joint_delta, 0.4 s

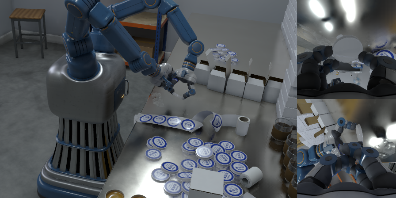R joints 51 24 34 128 63 25 60, 457 -170 142, 49 66 -57, -56 -26 -79, 0, tips 0 5 100, 20 0 106, -19 -4 103. L joints -27 61 -14 80 40 53 162, 494 -133 64, -19 -57 -80, 97 -23 -7, 44, tips 0 36 108, 17 -35 110, -17 -27 108. Torso joints 69. Camera 639 -1519 803, -17 85 -49, 97 23 6

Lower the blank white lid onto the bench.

R368478408496443417738500t500503496i495492492m504495496 L513524507497509482481485t500490496i499508498m501502499
